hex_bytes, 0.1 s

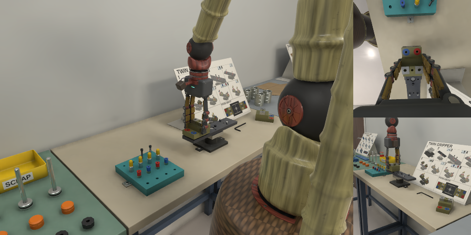R 75 396 888, 0 100 1, -68 -1 73, 57. Camera 504, 0 38 93, 100 -1 0

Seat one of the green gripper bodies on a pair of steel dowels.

80280481B800800800A35
